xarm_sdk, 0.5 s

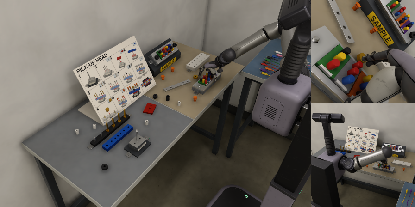R 511 -237 894, 1 -1 -100, 100 9 1, 81, tips 12 -10 103, 20 88 105, 5 89 106, -8 34 55. Base. Camera -160 941 1833, 51 -56 -65, -74 -67 0
arm.set_servo_cartesian([511.2, -237.5, 893.5, 179.5, 0.9, 95.0])
arm.set_gripper_position(850)
arm.move_thumb(12.1, -9.7, 103.2)
arm.move_index(20.5, 87.9, 104.7)
arm.move_middle(5.1, 88.7, 105.8)
arm.move_ring(-8.3, 34.0, 54.8)
base.move(0.0, 0.0, 0.0)

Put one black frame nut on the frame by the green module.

arm.set_servo_cartesian([550.8, -148.0, 933.4, 179.4, 0.9, 96.0])
arm.set_gripper_position(460)
arm.move_thumb(13.1, 11.8, 104.3)
arm.move_index(19.6, 69.7, 105.0)
arm.move_middle(5.1, 66.7, 105.0)
arm.move_ring(-8.2, 34.1, 55.4)
base.move(0.0, 0.1, 0.0)
